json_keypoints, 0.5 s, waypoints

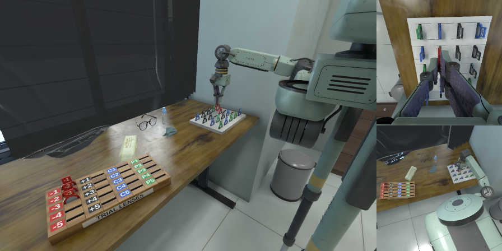R 598 -331 149, 0 -1 -100, 99 -13 1, 3. Base. Camera 237 523 451, 49 -75 -44, -83 -55 2
{"arm": {"points": [597.1, -330.0, 269.3, 586.4, -329.8, 149.2, 608.9, -332.7, 149.4]}, "base": [0.0, 0.0, 0.000]}

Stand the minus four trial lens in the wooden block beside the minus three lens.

{"arm": {"points": [616.9, -135.0, 268.8, 607.2, -132.8, 148.8, 626.8, -136.8, 148.8]}}
